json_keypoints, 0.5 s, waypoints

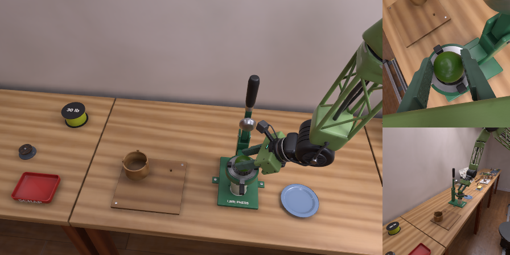R 886 105 168, 55 44 -71, 62 -79 0, 45. Base. Camera 439 476 953, 60 -28 -75, -43 -90 -1
{"arm": {"points": [819.4, 52.6, 252.9, 865.9, 130.4, 168.0, 905.7, 79.5, 167.7]}, "base": [0.0, 0.0, 0.000]}

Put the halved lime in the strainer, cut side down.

{"arm": {"points": [818.8, 53.2, 244.2, 866.6, 130.5, 159.5, 906.2, 79.7, 159.9]}, "base": [0.0, -0.1, 0.000]}
